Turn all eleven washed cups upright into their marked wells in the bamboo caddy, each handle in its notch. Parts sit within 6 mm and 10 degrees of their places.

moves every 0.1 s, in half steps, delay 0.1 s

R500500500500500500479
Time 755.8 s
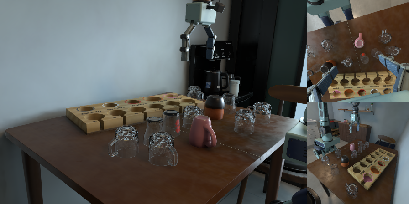C515 R541525475500600500432500427138e621441442

R506500508497498497500
R512500523494492494500
R524500546489484486500
R539500572481476476500
R549502593480470469500
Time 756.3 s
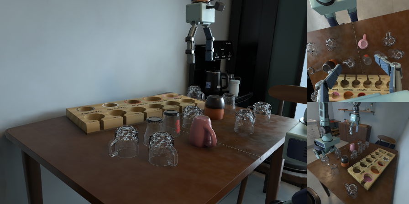C515 R545525482508599494439500421117e617442445

R553502600478466465500
R555510599481466465500
R552524596484468465500
R547542586488470466500
R543564579491474469500
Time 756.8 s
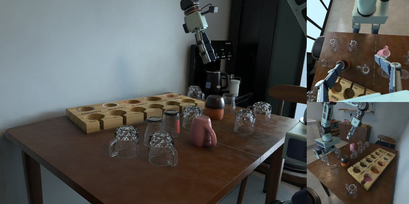C515 R558529509542589484465499406117e599452464

R539580572494476472500
R537590570497476472500
R533592566498478473500
R532590562498478476500
R529580556498480479500
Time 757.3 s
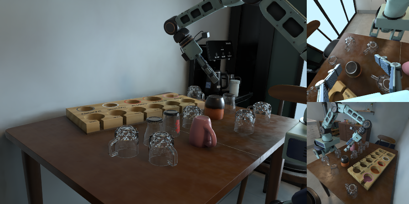C515 R569551528567574490486499401117e586468479

R523564545500484483500
R516548532501488487500
R509530520501492493500
R504514510
R501504504501498499500
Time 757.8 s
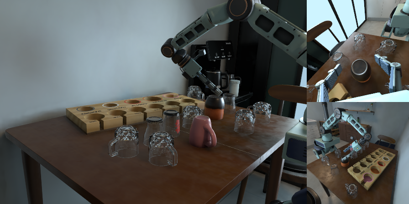C515 R574565537576565498498499400117e579480486

hold
hold
hold
R500508500
R499518499
R499536499
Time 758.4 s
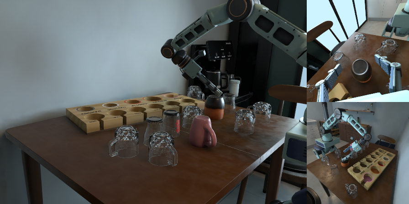C515 R574566538576564498498500400117e578481486

R499548499
R499554499
R499552499
R499546499
R500538500
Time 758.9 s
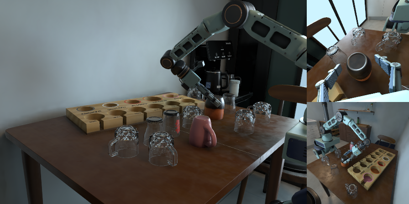C515 R573578537577564498498500400117e575487488

R500526500
R500514500500500503460
R500506500500500503460
R500502500500500500460
R500500500500500500465
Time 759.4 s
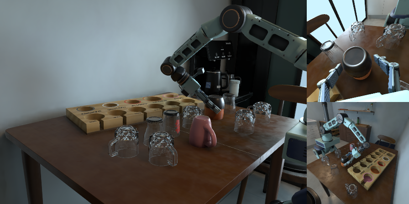C515 R573584537576565498498500400107e574490489

hold
hold
R500498500500500500490
R500488500500500500490
R500474500500500503490
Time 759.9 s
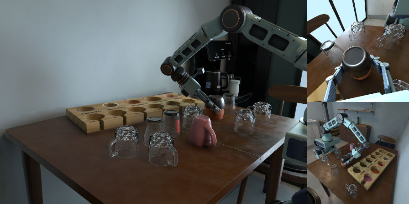C515 R573585537576565498498500400086e574490489

R500452500502500513500
R497436500500500525500
R497438500500500540500
R499454501500500548500
R499476499500500554500
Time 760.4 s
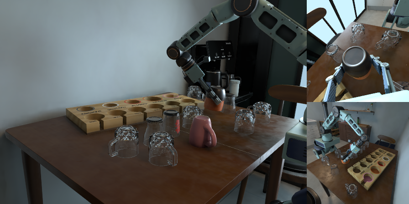C515 R573572537563578499498500400086e584474485

R497492500502500555500
R497498500502500555500
R496500499499500555500
R497500500499500555500
R496498501500500557500
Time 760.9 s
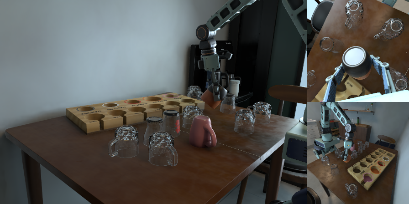C515 R572570537516599500499500400086e608455478

R494498500500500557500
R497498500500500557500
R497504500499500555500
R497510500500500554500
R497522500500498548500
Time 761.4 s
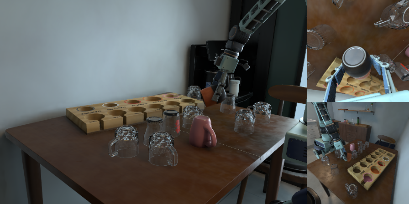C515 R571570537463593500498500400086e629450476

R497532500500498542500e590540557
R499532501499500530500
R497524500500500517500
R497514497
hold
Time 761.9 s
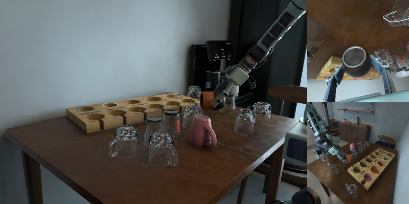C515 R571577537436577501499500400086e648458488

R499500499499500501500
hold
R500498500
R500498500
R500504500
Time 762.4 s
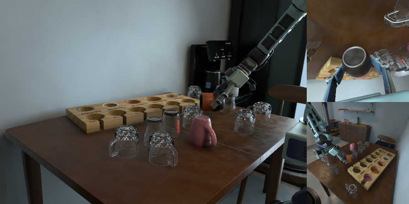C515 R570578537435576501499499400086e649459488

R500512500
R500520500
R500526500
R501528499
R501524499
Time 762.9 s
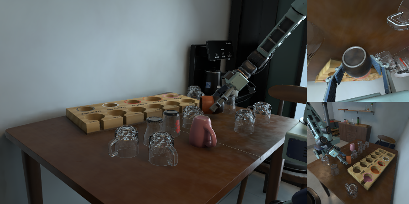C515 R570582537435576500499499400086e651462492

R500516500
R501508501501500499510
R501508501501500499507
hold
hold
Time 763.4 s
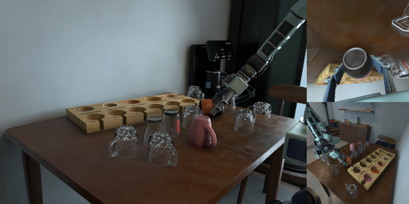C515 R570586537435576501499500400093e652464494

R500500500499500499500
R500500500499500493500
R499502499500500483500
R496502499500500466500
R493500499498500453500e382462463
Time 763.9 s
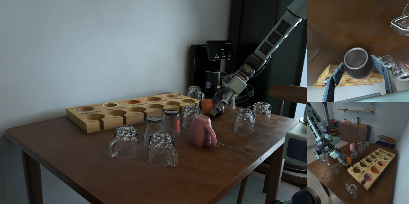C515 R570587537440580500499499400093e647462493

R492498500500500449500e387476464
R494500503500500446500e389490470
R493500501500500443500
R493500501501502442500
R493500501501502442500
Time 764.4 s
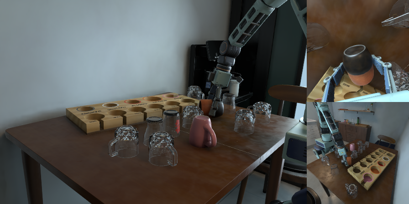C515 R569587537482598499499499400093e616457485

R494500503501500442500
R496500501499500441500
R494500500499500441500
R493500499501500442500
R493500499500500443500
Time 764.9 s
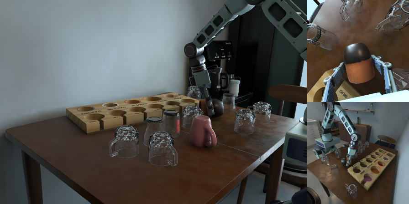C515 R567587537535594499498499400093e588469484

R493500499500500449500
R496500499500500458500
R499500499500500472500
R500502500500500483500
R500500500500500492500
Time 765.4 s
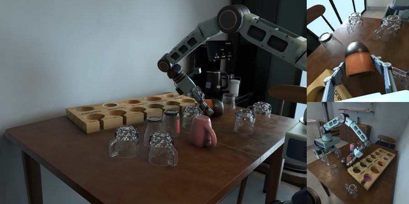C515 R565586537570571499498500400093e570491485

hold
hold
hold
hold
R500500500500500500478
hold
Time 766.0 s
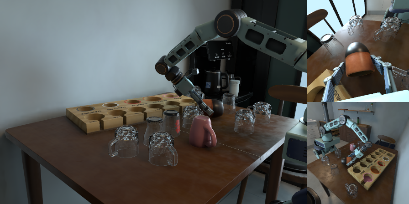C515 R565586537573569499498500400093e569493485

hold
hold
R501500501500498503490
R501498501500498508490
R500492500500500520490
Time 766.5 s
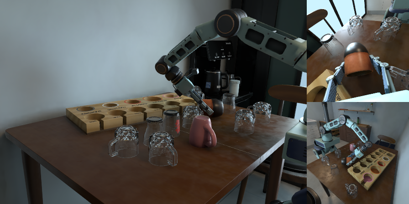C515 R565586537572569499498500400085e569493485

R499486501500500534500
R496480501500500545500
R496476501500500548500
R489468506500500548500
R476452513500500545500
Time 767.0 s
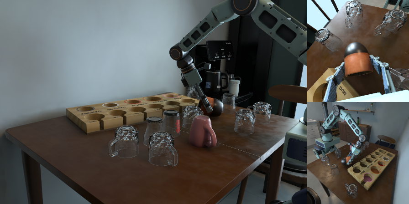C515 R565583537546589500499500400085e583473483

R462438522500500540500
R447432532499498535500
R432432543500498537500
R425446550500498540500
R414464556500498545500
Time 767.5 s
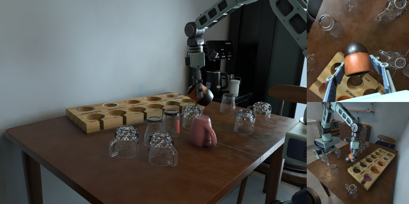C515 R553567544509600500500500400085e598462482

R404484560500498548500
R400494562500496551500
R399498563500496554500
R400500564500498554500
R400504562499498552500
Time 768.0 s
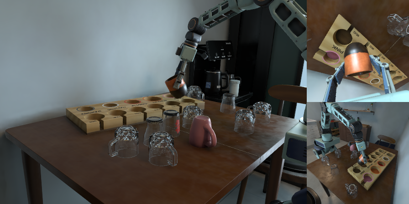C515 R527562560464593498503499400085e604470495

R409506556499498547500
R428508547499500538500
R448510533500500528500
R468512519502500518500
R483512509500500508500
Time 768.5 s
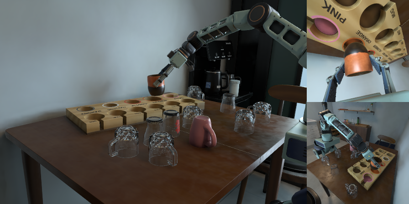C515 R505563574432573497504499400085e606488510

R494506503500500503500
hold
hold
hold
hold
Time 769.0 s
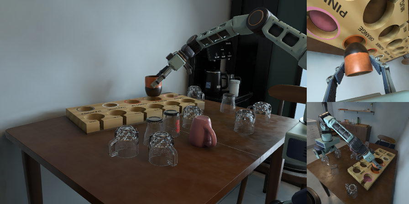C515 R503565575429570497504500400085e606491512

R500504497500500503500
R499508496501500504500
R500516497501500507500
R500522497503500508500
R500528497
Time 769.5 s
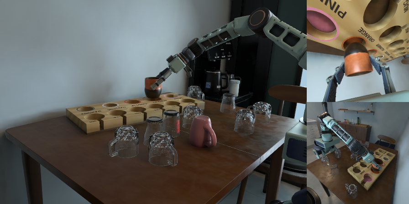C515 R503568575426567498504501400085e608491512

R500530500
R500528500
R500524500
R501520499
R500516500
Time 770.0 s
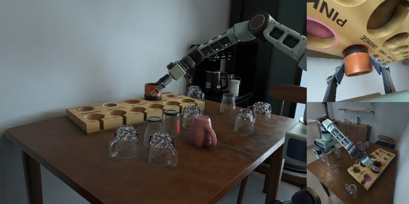C515 R503575575425566498504502400085e609495515

R500510500
R500504500
R501502499
hold
hold
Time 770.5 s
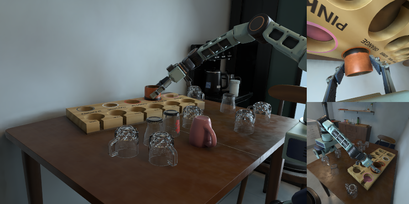C515 R503578574425566498504502400085e609497515

hold
R500500500500500500511
hold
hold
hold
R503496500
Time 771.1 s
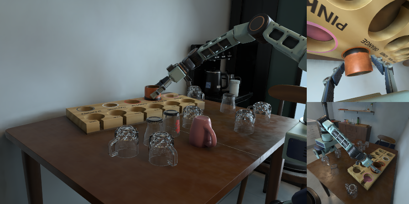C515 R503578574425566498504502400096e609497515

R511484500
R521464498501498499500
R531442494500498497500
R532428481500496489500
R525424460501490479500
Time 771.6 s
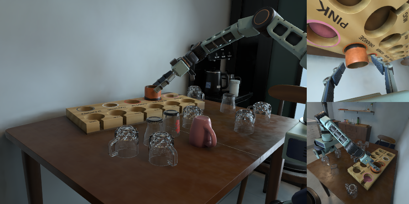C515 R508568574426568497505502400096e612491513

R514434438503484469500
R509454422504482459500
R508474412507480450500
R508492407509478448500
R510500404511476449500
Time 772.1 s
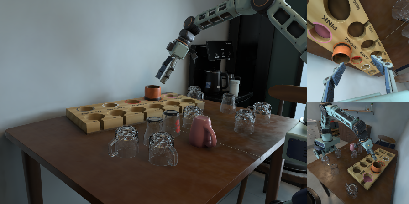C515 R512555555455589492522502402096e604474499

R510502404514476449500
R509502402515476448500
R508500404519476449500
R511500407521476450500
R508498404522476452500
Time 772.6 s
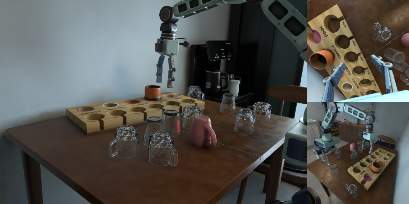C515 R515555529500600502544502410096e588468481

R508500407525478452500
R508500407528476455500
R508500404529476456500
R508502407531476457500
R506510408531478460500
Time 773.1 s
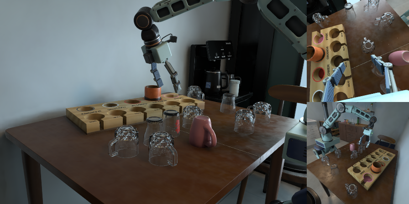C515 R518555503537588531563501422096e574468461

R505524415531480466500
R505538429527482470500
R502546446520486477500
R503544463515490484500
R503534477508494491500
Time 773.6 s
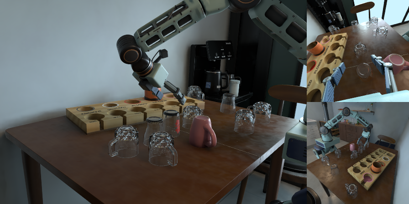C515 R519563484551564558575500434096e563476443

R501518487504498496500
hold
R499502499
hold
hold
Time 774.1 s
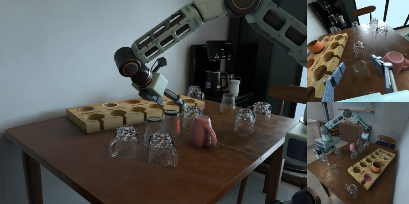C515 R520567482551560561577500436096e560480439

hold
R500508500
R501520499
R501536499
R501546499
R501548499
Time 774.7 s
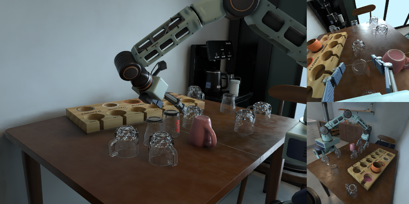C515 R520571482551560561576500436096e558482439

R501542499
R500528500
R500518500499500501460
R500508500499500501460
R500502500500500500460
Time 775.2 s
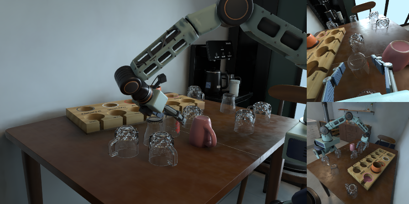C515 R520581482551561561576500436096e555486439

hold
hold
hold
R500500500500500500460
R500500500500500500468
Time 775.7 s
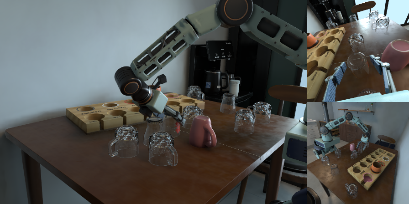C515 R520581482551561561576500436082e555487439

hold
hold
R500498500500500500490
R500490500499500501490
R501478501497500503490
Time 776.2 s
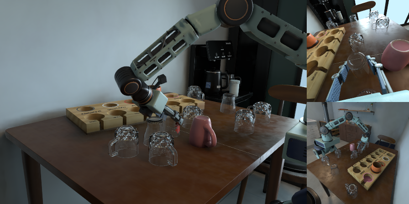C515 R520581482551561561576500436064e555487439

R501462504490500507500
R499452507483500514500
R499452510475500523500
R499464513466500529500
R497480514461500531500
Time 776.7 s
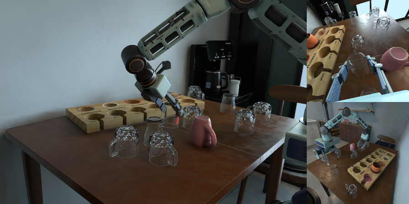C515 R520571483544573553577500436064e564474444

R496494516459500533500
R497500514461500531500
R497500514459500533500
R497500514459500533500
R496500516458500534500
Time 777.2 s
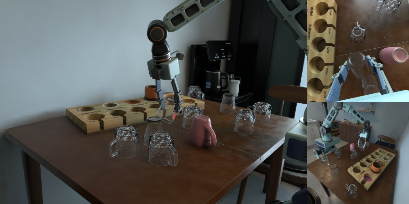C515 R519569487517597520577499436064e583459458

R496500516458500534500
R497500514459500533500
R497500514461500534500
R497502514461500534500
R497510514459500533500
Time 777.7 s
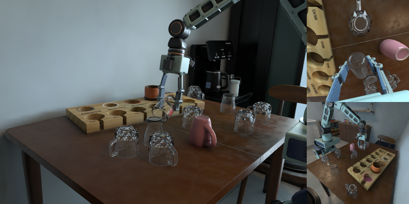C515 R518569491485597481577499436064e599457474

R497524514461500531500
R497536514466500529500
R497542509472500523500
R499538504480500514500
R500528503489500509500
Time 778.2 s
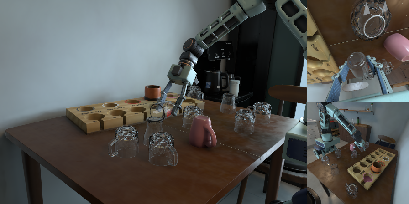C515 R517576494461579452577499436064e609469496

R501514501496500504500
hold
hold
hold
R500506500
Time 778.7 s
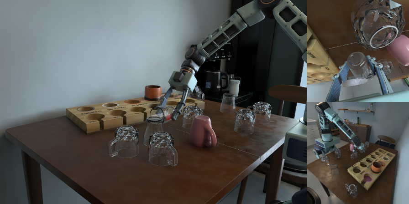C515 R517580495458574448577499436064e610474501

R500512500
R500522500
R500530500
R500530500
R500522500
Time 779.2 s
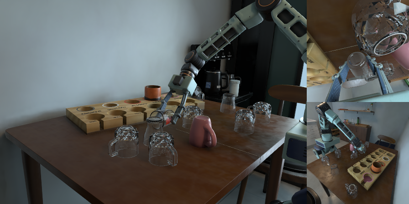C515 R517584495458574448577499436064e609477503

R500514500
R500508500500500500513
hold
hold
hold
